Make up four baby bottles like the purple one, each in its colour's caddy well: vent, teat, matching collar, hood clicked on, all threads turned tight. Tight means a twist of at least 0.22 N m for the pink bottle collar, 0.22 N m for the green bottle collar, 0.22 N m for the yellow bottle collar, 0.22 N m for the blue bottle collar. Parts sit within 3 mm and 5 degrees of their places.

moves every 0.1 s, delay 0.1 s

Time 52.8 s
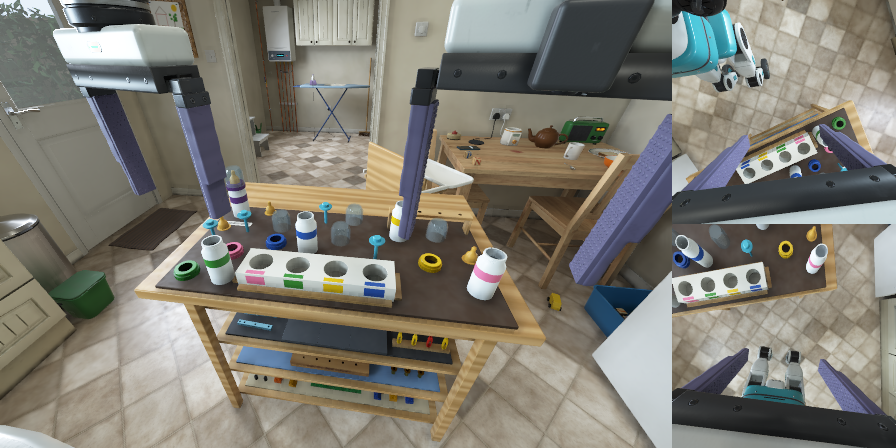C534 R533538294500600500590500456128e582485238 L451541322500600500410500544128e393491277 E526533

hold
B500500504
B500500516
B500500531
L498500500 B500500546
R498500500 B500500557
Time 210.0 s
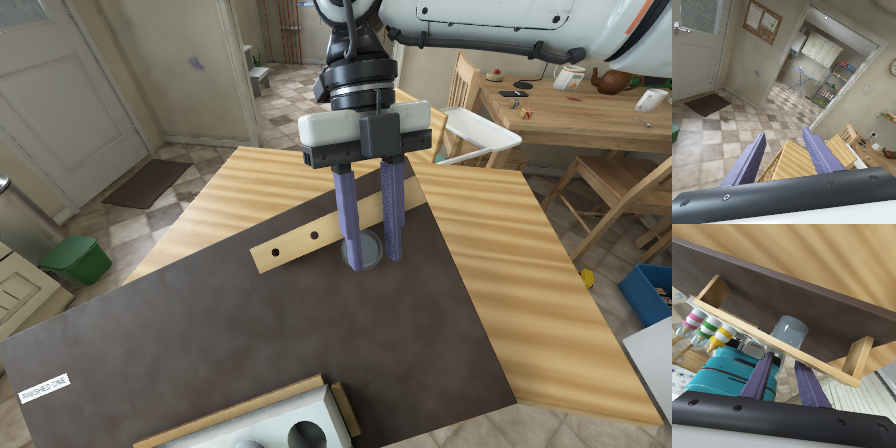C546 R512568297512591460595501532040e573509294 L364494316503533594581444517066e371516194 E500546

L473451482508488511500e520476482
L481456484507490510500e518479486
L487462487506492509500e516482489
L492470490505494507500e513486492
L496479494503496505500e509491495
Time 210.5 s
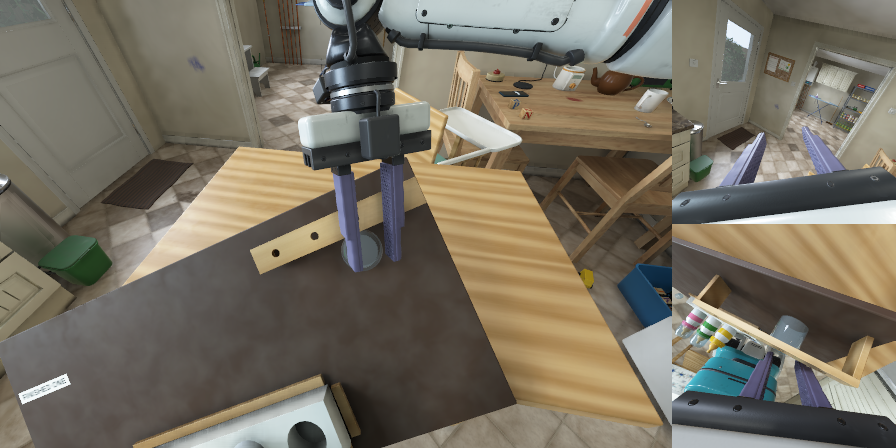C546 R512568297512591460595501532040e573509294 L352471306480519596586456526066e381504185 E500546

L498488497502498503500e505495498
L498495500501499501500
L499499501
hold
hold
L495506502499498500500e496504502
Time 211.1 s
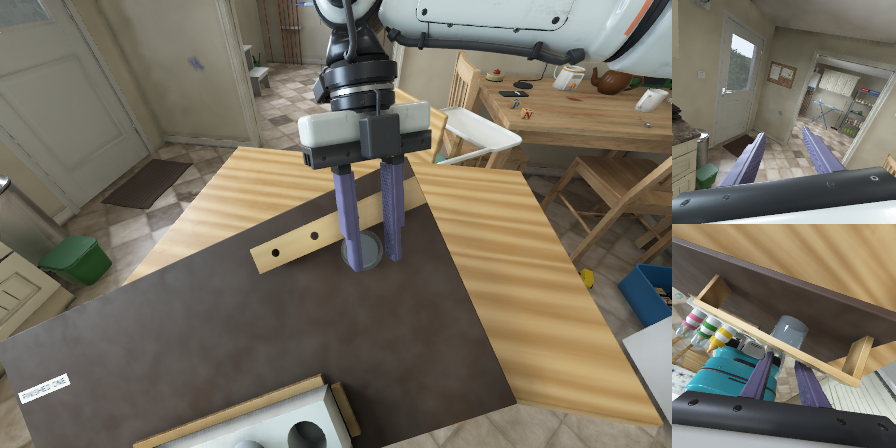C546 R512568297512591460595501532040e573509294 L351466304477516596587459528066e383501184 E500546

L490513503497497500500e492508504
L481523503494494500500e490510506
L472532503492492499500e493507505
L469537503492491499500e493507505
L468538503491490499500e495503505
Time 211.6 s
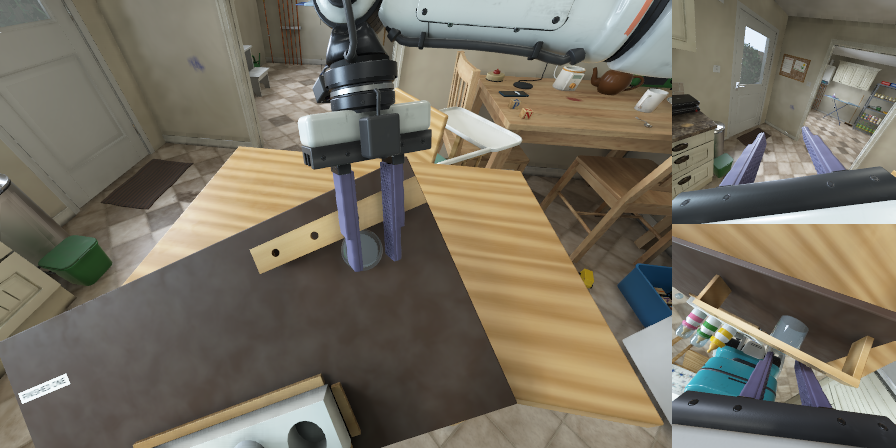C546 R512568297512591460595501532040e573509294 L342477305468525591583461540066e380505186 E500546

L468538502491489500500
L468537499491488501500
L468537497491488501500
L467537496491488501500
L467537496491488502500
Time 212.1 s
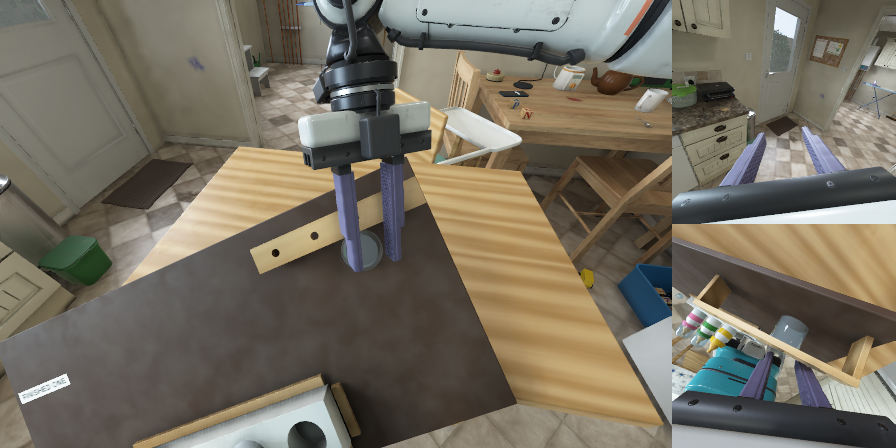C546 R512568297512591460595501532040e573509294 L323498304449539576572471563066e380503188 E500546

L467536494491487503500e506483508
L467535492491486505500e501489510
L468534491491485506500e494499512
L469531492492486506500
L470526492493486508500
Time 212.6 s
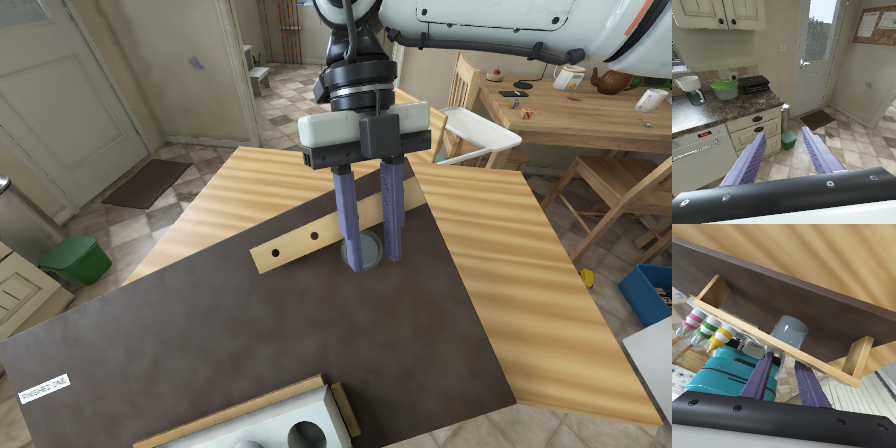C546 R513568297512591460595501532040e573509294 L306516299429544554555488582066e379499193 E500546

L472523492494486509500
L475520493495487510500
L478512497497489513500
L483504502499492516500
L488499507500496517500
